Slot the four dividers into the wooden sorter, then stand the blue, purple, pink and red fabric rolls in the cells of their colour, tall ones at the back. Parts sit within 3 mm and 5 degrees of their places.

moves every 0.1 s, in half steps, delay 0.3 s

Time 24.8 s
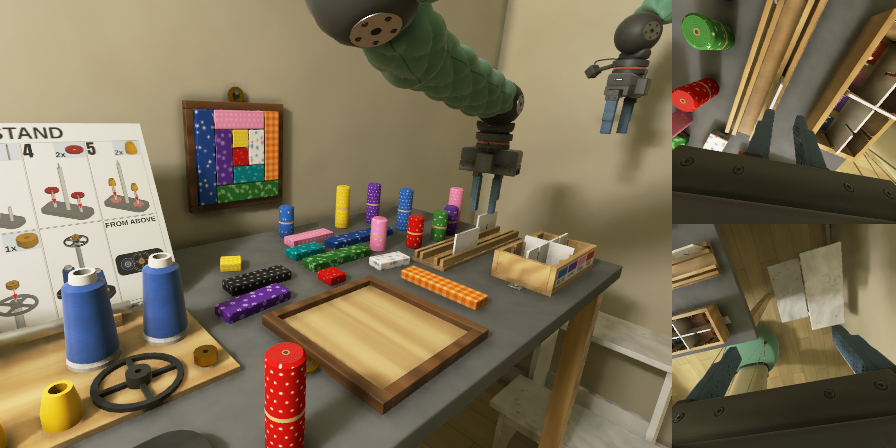C517 R668510493500600500576500565110e750358483 L579552453500600500576500435025e506468353

hold
hold
hold
L502514500
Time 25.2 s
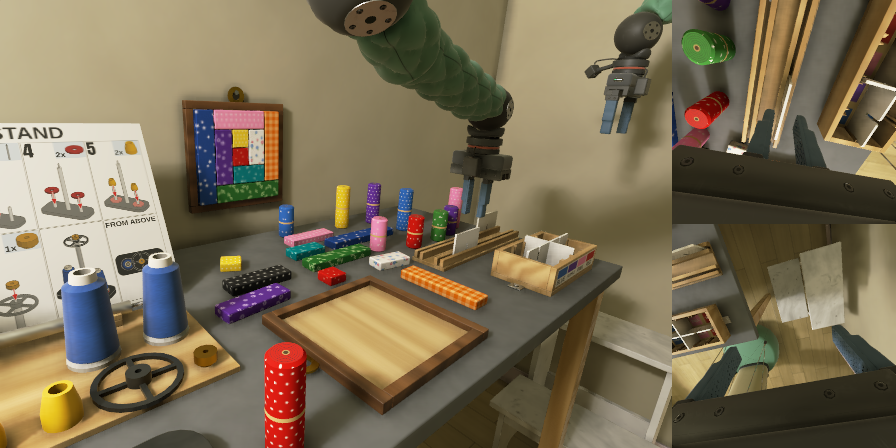C517 R668510493500600500576500565110e750358483 L576555454500600500567500426025e506468353

L505532503
L507548503500502500500
L504556501
L502546500
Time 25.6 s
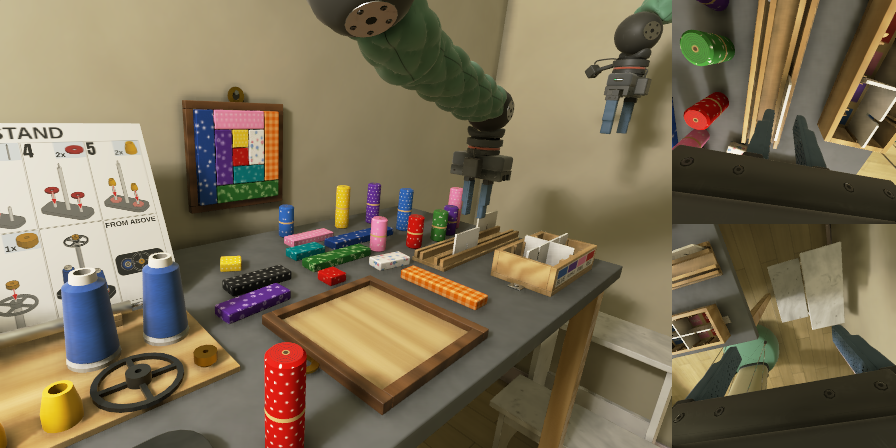C517 R668510493500600500576500565110e750358483 L577557454500600500567500426025e507470354

L502530498
L500514498
hold
hold
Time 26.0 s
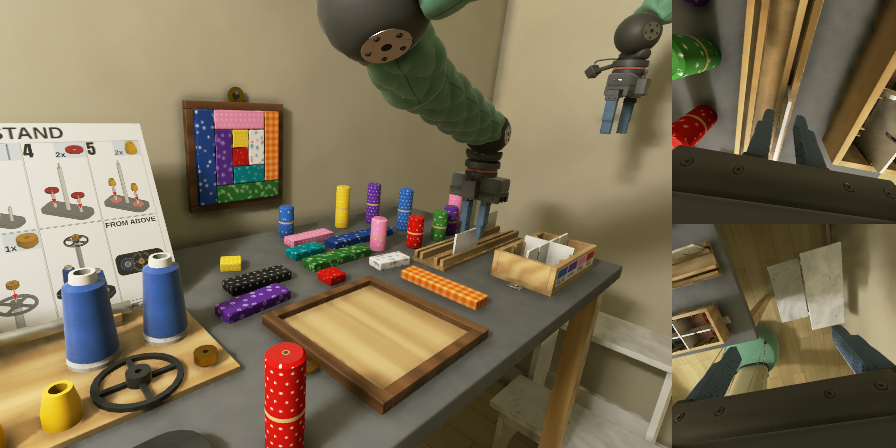C517 R668510493500600500576500565110e750358483 L578568455500600500567500425025e510476354

L499496496500500500476
hold
hold
hold
L500494498
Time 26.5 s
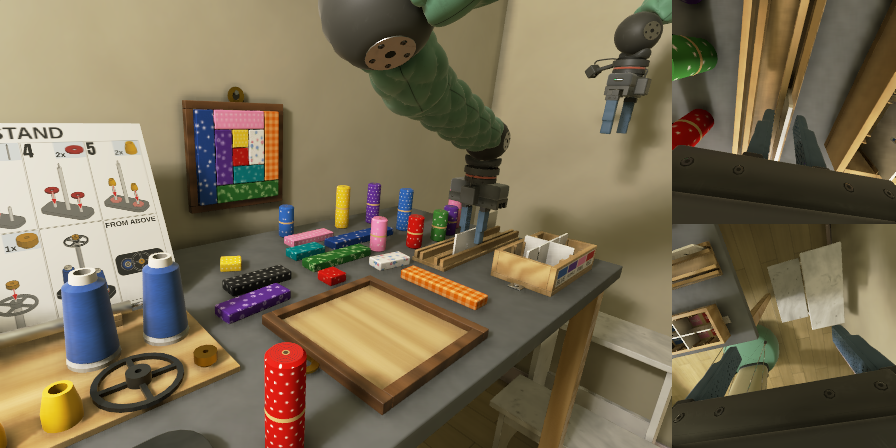C517 R668510493500600500576500565110e750358483 L578569455500600500567500425008e510476354

L502476498
L502452498e492476510
L501424496502494500500e485466507
L505404493500490500500e482464504
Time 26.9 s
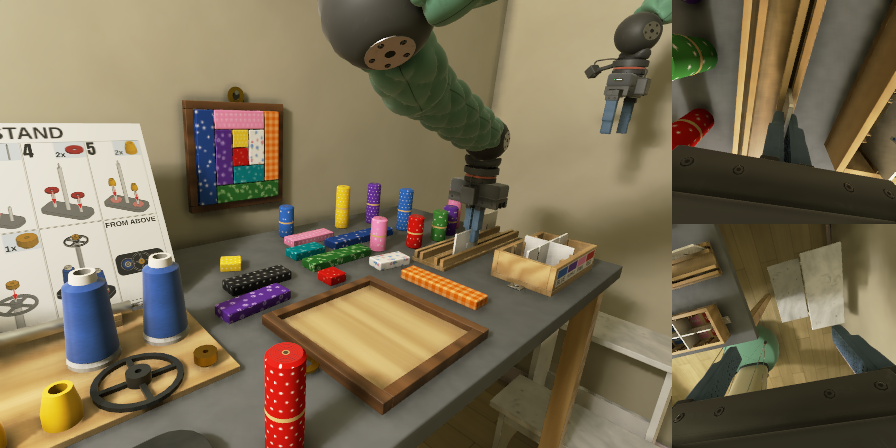C517 R668510493500600500576500565110e750358483 L578569455500600500567500425004e510475354

L511414485500478500500e488476503
L516438480500468500500
L518468480500462498500
L518488480500462498500
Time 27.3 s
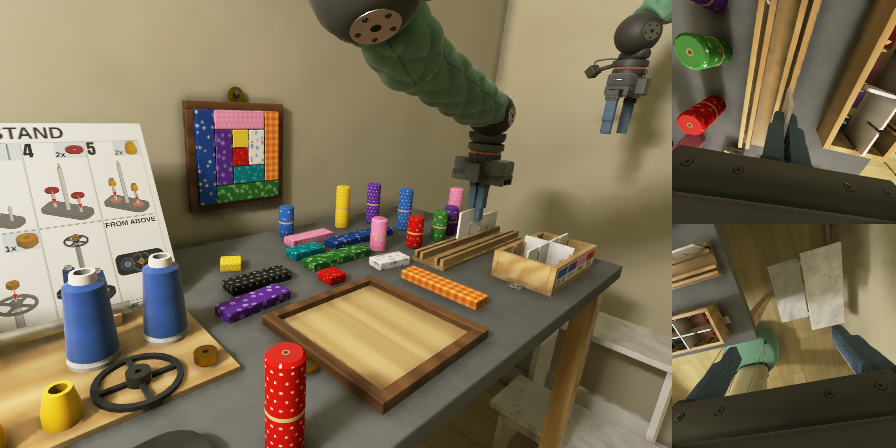C517 R668510493500600500576500565110e750358483 L578552454500600501571501430004e505468354

L520498479500462500500
L517500478500462500500
L517498478500460500500
L517498478500462500500
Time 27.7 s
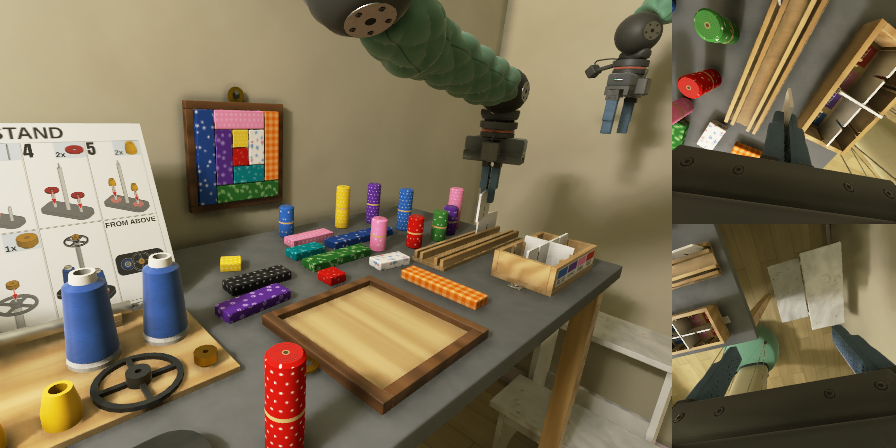C517 R668510493500600500576500565110e750358483 L582546450500600501588500452004e505471351

L518498480500464500500e510518500
L520498479500462500500
L520498479500462500500
L517498478500462500500
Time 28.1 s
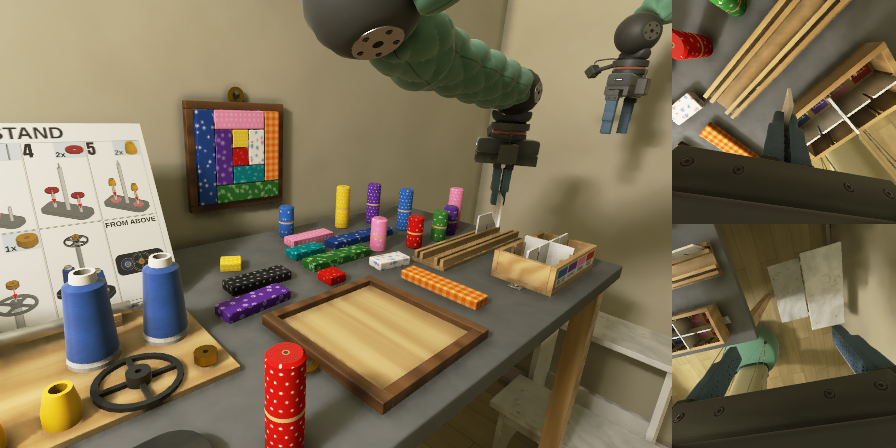C517 R668510493500600500576500565110e750358483 L586546446500600500598500480004e507475348

L517496478500462500500
L516498478500464500500
L516498480500462500500
L518498480500462500500e513522495
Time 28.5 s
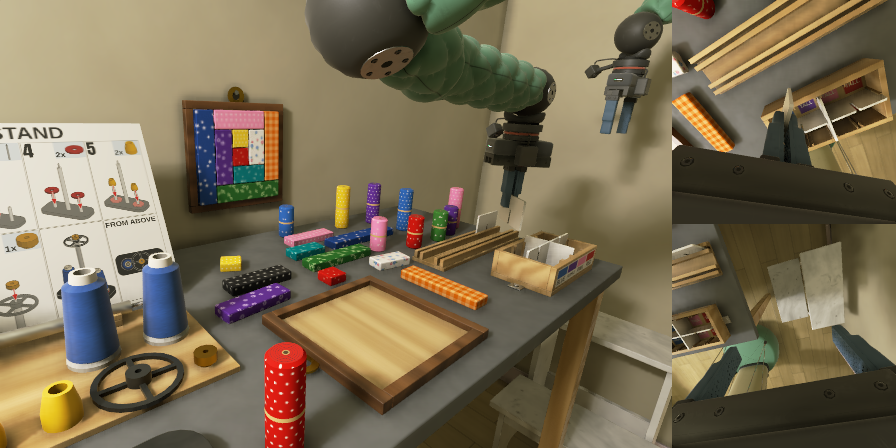C517 R668510493500600500576500565110e750358483 L590546442500600500600500509004e508481346

L518498480500464500500e513520495
L518498480500464500500e515524493
L519500477500462500500e517528492
L518502480500464500500e515528493
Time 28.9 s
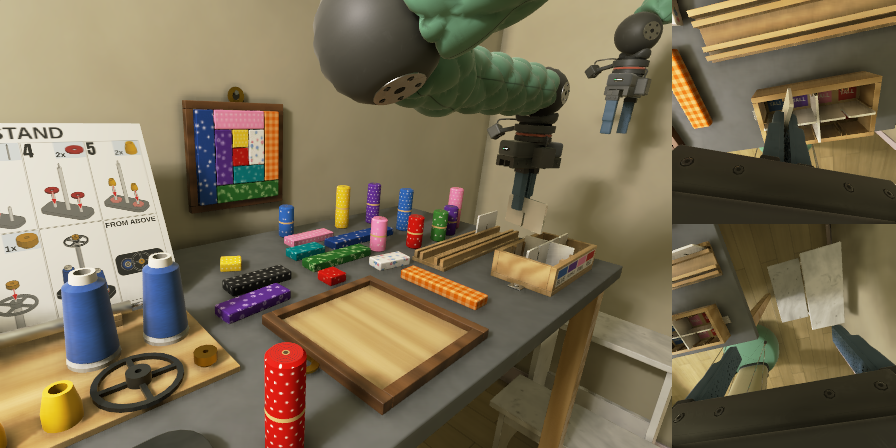C517 R668510493500600500576500565110e750358483 L594546438500600500593500537004e511486343

L514508482500470500500
L508510488500482500500
L505508493500492500500
hold
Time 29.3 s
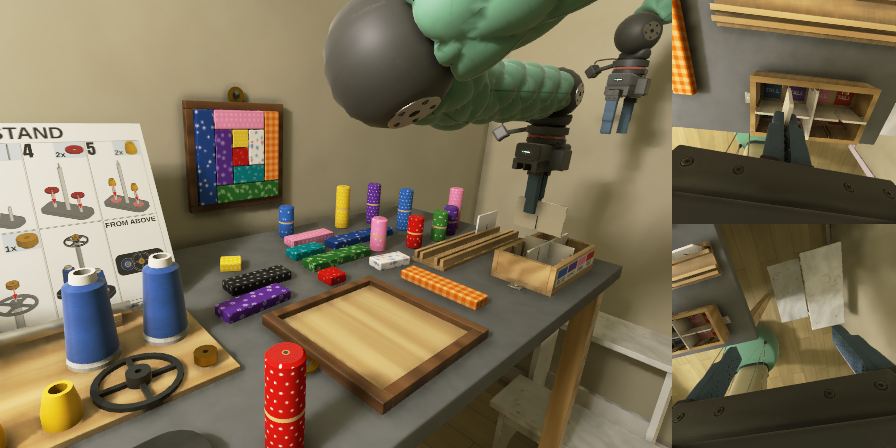C517 R668510493500600500576500565110e750358483 L598547434500600500579500561004e513492340

hold
L500496498502500500500
hold
L499498496
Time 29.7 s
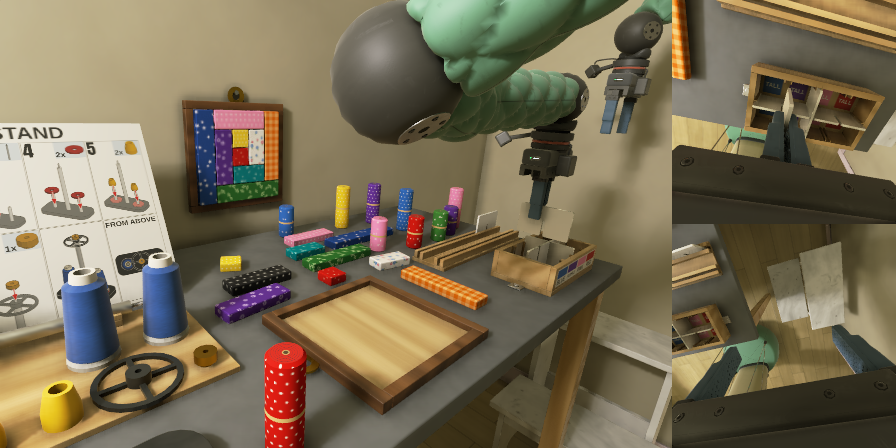C517 R668510493500600500576500565110e750358483 L599549433500600500575500566004e514493339

L499506496502500502500
L502514498503500503500
L502518498508500508500
L501518496513500511500
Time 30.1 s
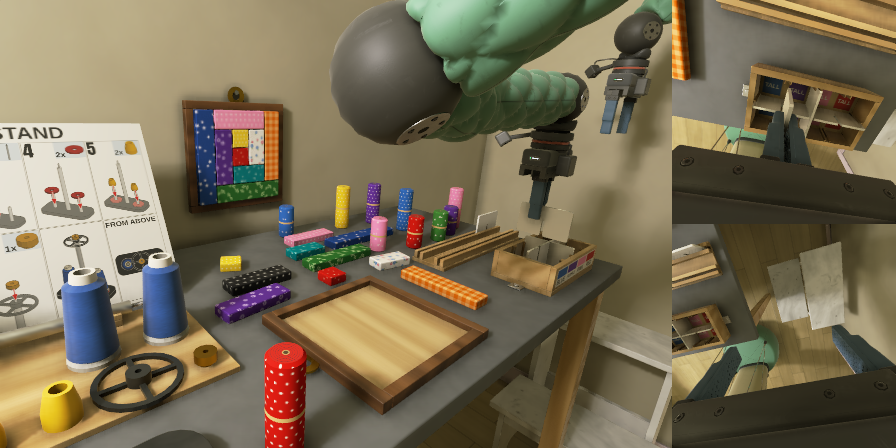C517 R668510493500600500576500565110e750358483 L599550433499600501575500566004e514493339

L501514496512500509500
L501512496510500506500
L501512496
L501514496502500502500
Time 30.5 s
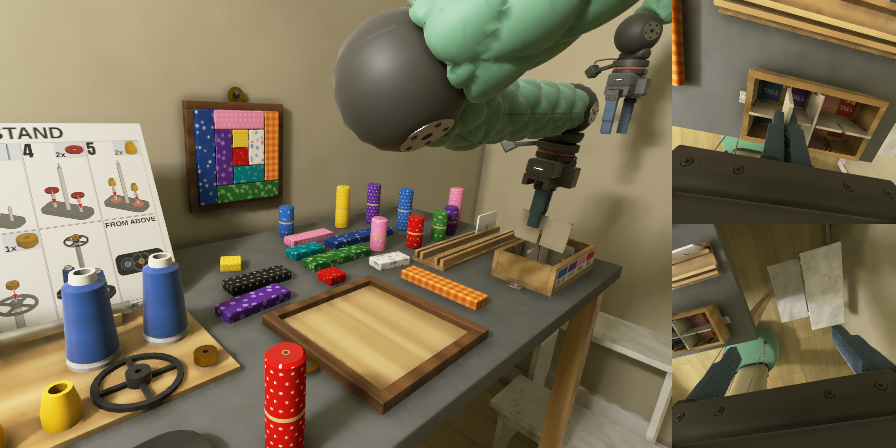C517 R668510493500600500576500565110e750358483 L599554433492599509575500566004e515495338

L501510496500500500500
L503504495498500498500
L502506498492500494500
L498512498487500489500e504498509
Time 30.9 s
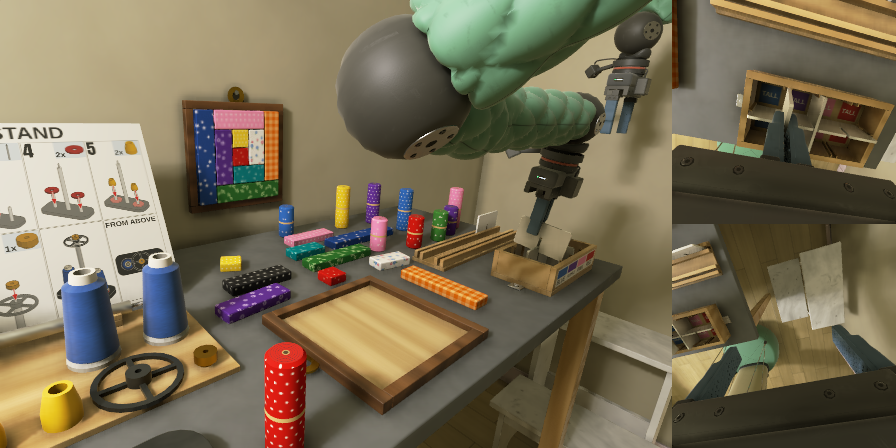C517 R668510493500600500576500565110e750358483 L599557432491599510575500566004e516496337

L496520501487500489500
L498528500490500492500
L498532498495500495500
L500532498
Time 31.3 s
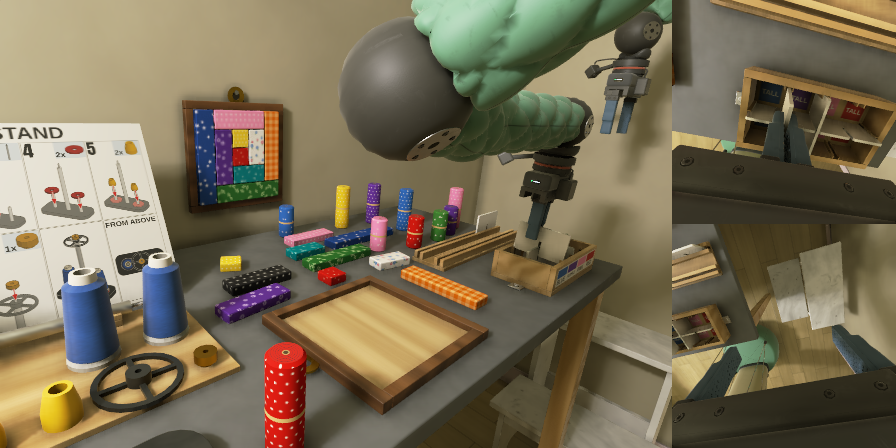C517 R668510493500600500576500565110e750358483 L599560433498600502575500566004e516497337

L500528498
L500520498
L500508498
hold
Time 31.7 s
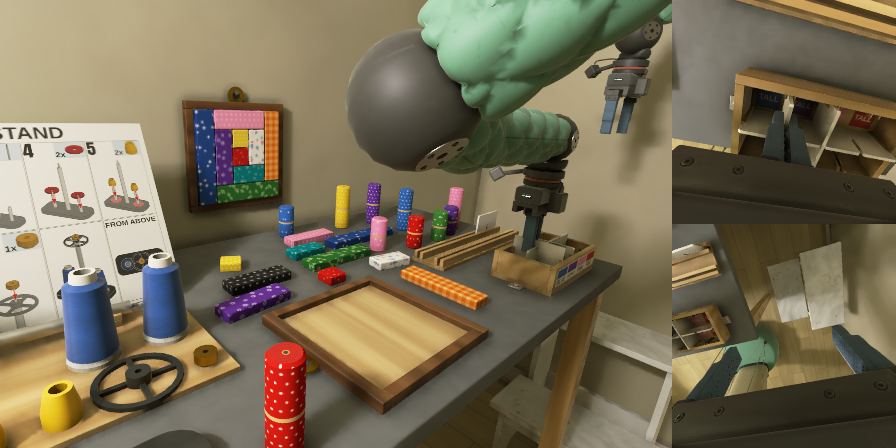C517 R668510493500600500576500565110e750358483 L599568433500600500575500566004e518499337

hold
hold
L500500498500500500521
hold
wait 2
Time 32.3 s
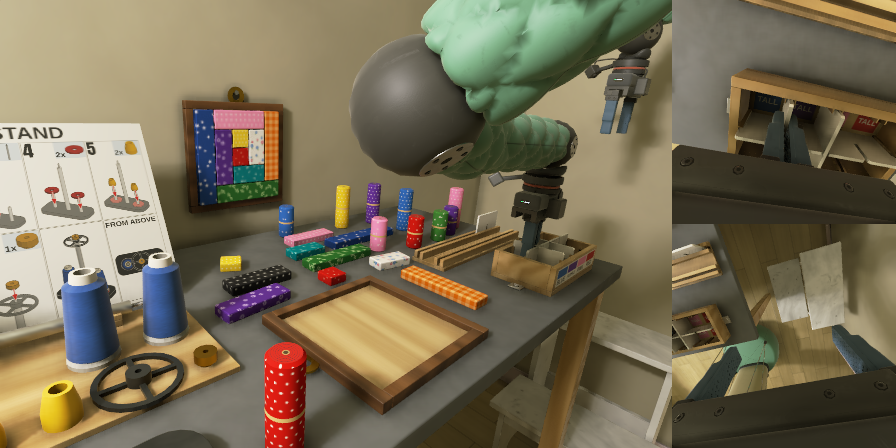C517 R668510493500600500576500565110e750358483 L599569433500600500575500566004e519500336

L501484496
L501464496
L500436498e487476517
L500408502500502500500e481464525
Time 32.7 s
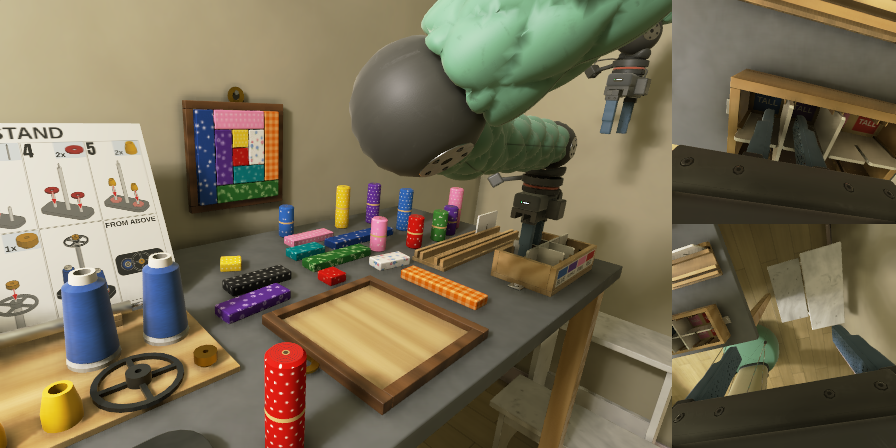C517 R668510493500600500576500565110e750358483 L599568433500600500575500566025e518500336

L501410514502512500500e486462536
L501436533500526500500
L504468544498534500500
L503488551500538500500
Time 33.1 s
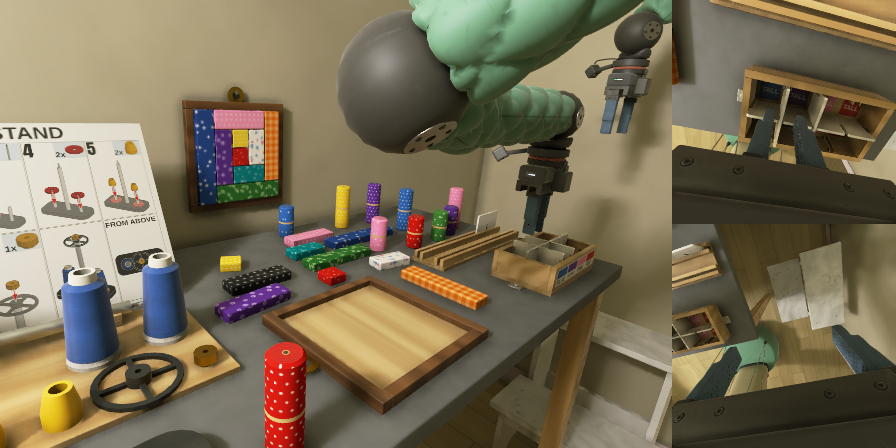C517 R668510493500600500576500565110e750358483 L599550435500600501579500561025e514493340

L503500549500538500500
L503500551500538500500
L503500551502538500500
L503502551502540500500
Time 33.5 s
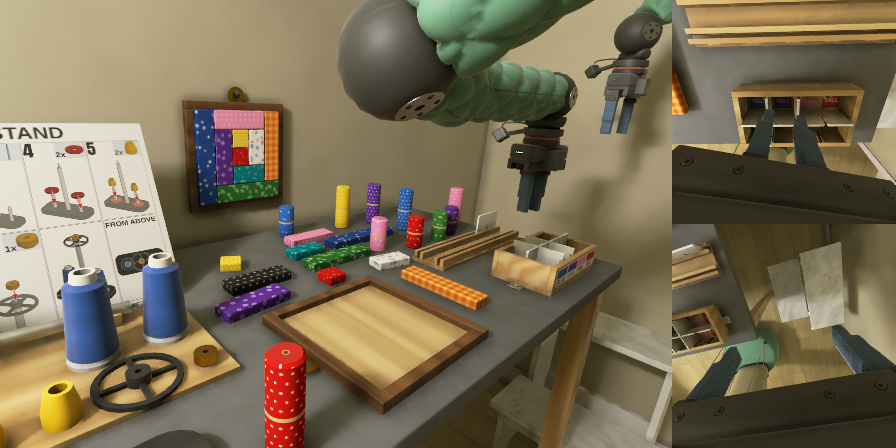C517 R668510494500600500576500565110e750358483 L600548445500600500592500539025e516487351

L503500551500540500500e520474553
L503500549500538500500e522474552
L503500551502538500500e524478550
L503502551502538500500e527482547
